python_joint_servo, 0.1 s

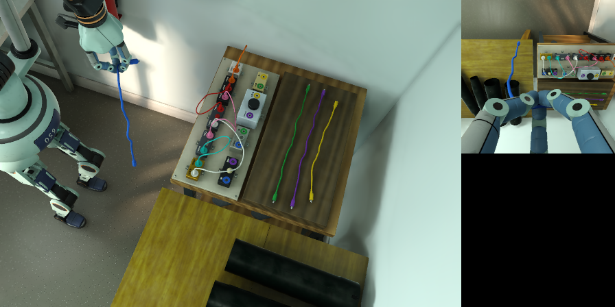R joints 0 3 67 0 96 -60, 438 2 1398, 14 1 -99, 49 87 8, 0, tips 0 -5 147, 5 3 147, -6 5 148. Torso joints 309. Base. Camera 815 -495 2196, -7 43 -90, 95 31 8
arm.servo_j([0.000, 0.049, 1.173, 0.007, 1.684, -1.046])
arm.gripper.move(0.000)
arm.move_thumb(0.000, -0.005, 0.147)
arm.move_index(0.005, 0.003, 0.147)
arm.move_middle(-0.006, 0.005, 0.148)
torso.move(0.309)
base.move(0.000, 0.000, 0.000)

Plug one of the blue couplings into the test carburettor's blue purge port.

arm.servo_j([-0.001, 0.049, 1.173, 0.006, 1.684, -1.045])
arm.gripper.move(0.030)
arm.move_thumb(0.000, 0.017, 0.132)
arm.move_index(-0.022, -0.013, 0.124)
arm.move_middle(0.023, -0.013, 0.123)
base.move(0.004, 0.003, 0.000)
